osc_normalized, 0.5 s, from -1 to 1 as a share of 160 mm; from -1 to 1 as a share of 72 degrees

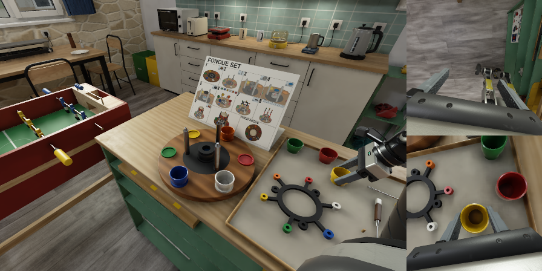R 201 -644 38, 44 18 -88, 37 -93 0, 56. L 330 330 286, 0 0 -100, 0 -100 0, 110. Base. Head -34 37. Camera 112 -49 506, 66 -45 -61, -56 -83 0

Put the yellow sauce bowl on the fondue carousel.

[0.302, 0.144, 0.408, 0.000, 0.000, 0.000, 0.16, 0.000, 0.000, 0.000, 0.000, 0.000, 0.000, -1.00, 0.000, 0.000, 0.000, 0.000, 0.000]
